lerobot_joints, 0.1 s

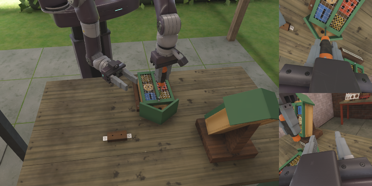R joints -15 41 81 62 0 -91 0, 506 -69 219, 96 26 -5, 26 -97 0, 46. L joints -15 53 18 63 1 48 -171, 549 54 229, -1 -1 -100, 10 99 -1, 27. Torso joints 872. Base. Camera 1026 -342 763, -60 36 -71, 52 86 0
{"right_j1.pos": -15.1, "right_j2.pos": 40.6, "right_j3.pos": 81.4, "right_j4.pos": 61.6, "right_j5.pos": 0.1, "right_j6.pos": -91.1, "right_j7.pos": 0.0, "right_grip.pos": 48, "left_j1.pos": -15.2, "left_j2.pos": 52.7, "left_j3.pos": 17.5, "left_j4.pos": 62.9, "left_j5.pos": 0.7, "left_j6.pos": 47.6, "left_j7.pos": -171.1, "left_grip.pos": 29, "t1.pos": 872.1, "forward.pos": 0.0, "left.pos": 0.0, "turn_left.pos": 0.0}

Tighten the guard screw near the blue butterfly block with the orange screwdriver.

{"right_j1.pos": -15.1, "right_j2.pos": 40.6, "right_j3.pos": 81.4, "right_j4.pos": 61.6, "right_j5.pos": 0.1, "right_j6.pos": -91.0, "right_j7.pos": 0.0, "right_grip.pos": 48, "left_j1.pos": -15.3, "left_j2.pos": 52.6, "left_j3.pos": 17.8, "left_j4.pos": 63.1, "left_j5.pos": 0.4, "left_j6.pos": 46.7, "left_j7.pos": -170.9, "left_grip.pos": 19, "t1.pos": 871.8, "forward.pos": 0.0, "left.pos": 0.0, "turn_left.pos": 0.0}
